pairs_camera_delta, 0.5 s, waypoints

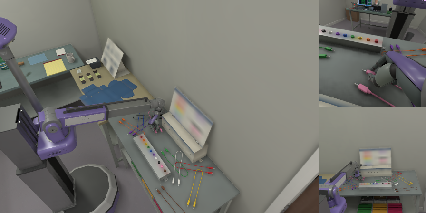R -29 196 1768, 32 90 30, -90 39 -20, 0, tips 16 43 121, 17 64 123, 6 35 81, -8 28 69, -17 30 60. Base. Camera 1392, -3 -71 -70

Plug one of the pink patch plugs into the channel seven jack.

position x=+0 y=-19 z=-19 rotation rx=-0.5 ry=+0.3 rz=+0.1 grip=+1 thumb thumb_x=+2 thumb_y=+23 thumb_z=-11 index index_x=+3 index_y=-24 index_z=-8 middle middle_x=+1 middle_y=-1 middle_z=-7 ring ring_x=+0 ring_y=+0 ring_z=-5 little little_x=+0 little_y=+0 little_z=-3 | base forward=+0 left=+0 turn_left=+0.0
